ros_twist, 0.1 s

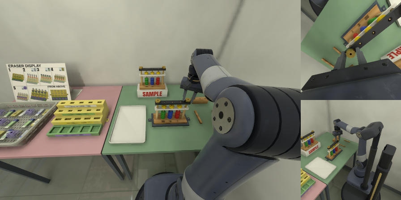R 445 -74 178, 0 1 -100, 44 90 0, 33. Base. Camera 25 150 539, 76 -3 -65, -3 -100 0

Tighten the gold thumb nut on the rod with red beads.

twist: {linear: {x: 0.002, y: -0.003, z: -0.001}, angular: {x: 0.00, y: 0.00, z: 0.00}}
gripper: {position: 0.033}
cmd_vel: {linear: {x: 0.000, y: 0.000}, angular: {z: 0.00}}
